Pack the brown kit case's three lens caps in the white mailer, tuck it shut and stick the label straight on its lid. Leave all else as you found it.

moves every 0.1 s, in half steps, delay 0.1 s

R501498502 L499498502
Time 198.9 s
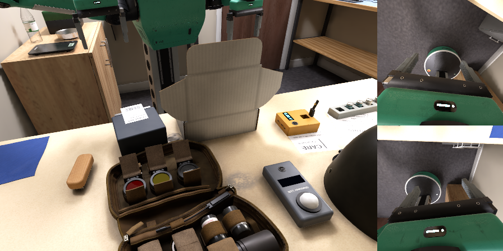C536 R435551430501600500411501455110e347511460 L547565478500600501410500456110e616523537

B504500496
R499498502 B515501486
B529501474
B540501463
B547501456
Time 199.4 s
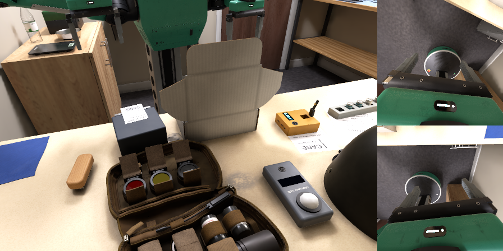C536 R431551425501600500408501460110e346511460 L546564466500600500408500461110e618523525

L499498504 B550501453
B547501456
B538501465
B526501476
B512501488
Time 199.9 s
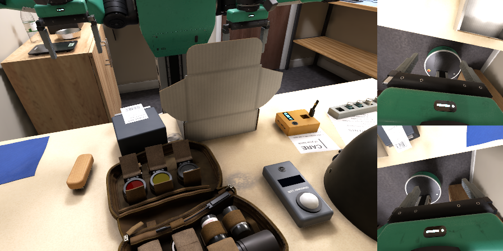C536 R419552409501600501403501475110e340511458 L539565433500600501403500475110e619523481

hold
hold
hold
hold
hold
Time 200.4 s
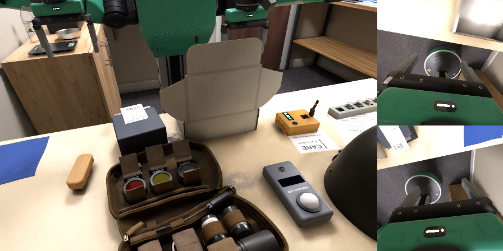C536 R418551409501600500403501476110e339511458 L538565432500600501403500476110e619523475

hold
hold
R527510471500506500460 L506492502490518506460
R553522438500512500460 L512484501481536511460
R567528427498516500460 L518482499479544513460
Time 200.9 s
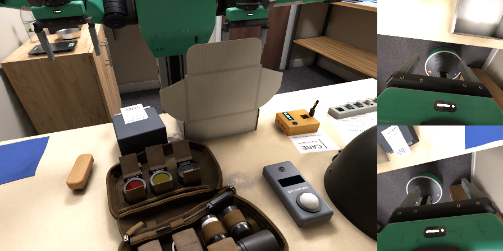C536 R422553405501600501402501479098e341510456 L539563432497600496401497485091e620523476

R567528429498516500467e565470439 L516482501477544513476
R563528427498516500500e569474439 L512480503477544513500
R563526427496516500500e573482439 L512480503477544513500
R563526429496514498500e575490441 L512480501477544513500
R565528427498514498500 L512480501477544515500
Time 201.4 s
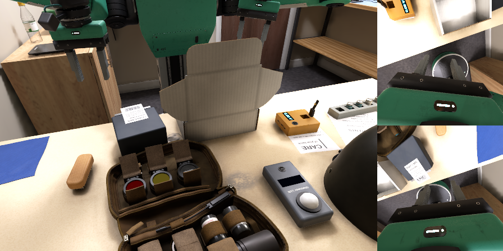C536 R439561385500600500400500493054e359503439 L542559431480596480405486528056e629528488

R565528425498516498500 L514480499477544515500
R563528427496516500500 L514484493479544513500
R563526427496516500500 L515486485477544513500
R563526427498516500500e590510454 L517488479477542513500
R563528425498516498500e594514456 L522492461477544513500
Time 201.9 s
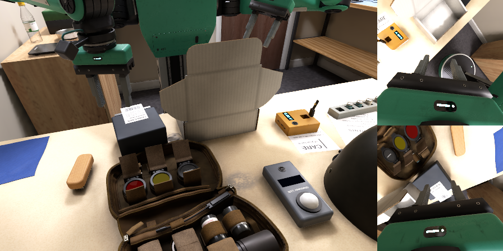C536 R456569365501600499400501508054e380504424 L546555429458587474427485567056e635535499

R561528427496514498500 L525498443479542513500
R563528427496514500500 L526508421481538511500e489530473
R563528427498516500500 L528514409484532509500e482526459
R561528427498516498500 L528516403484530509500e472526445
R557524432496514498500 L530518401484530509500e467528438
